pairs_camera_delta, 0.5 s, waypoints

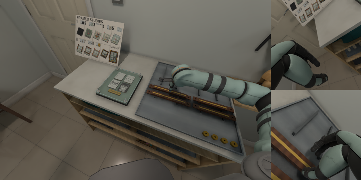R 211 -15 616, -3 65 76, 38 -70 61, 36, tips 13 15 104, 20 64 106, 5 64 105. L -518 56 375, -2 64 77, -5 76 -64, 11, tips 13 -23 104, 13 -56 105, 6 -36 62. Base. Head -12 42. Camera 513, 3 -65 -76

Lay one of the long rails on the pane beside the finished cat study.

R: position x=+1 y=+19 z=+23 rotation rx=-0.1 ry=-0.3 rz=-0.4 grip=+1 thumb thumb_x=+0 thumb_y=+0 thumb_z=+0 index index_x=+0 index_y=+0 index_z=+0 middle middle_x=+0 middle_y=+0 middle_z=+0 | L: position x=+0 y=+0 z=+0 grip=-1 thumb thumb_x=+0 thumb_y=+0 thumb_z=+0 index index_x=+0 index_y=+0 index_z=+0 middle middle_x=+0 middle_y=+0 middle_z=+0 | base forward=+0 left=+0 turn_left=+0.0
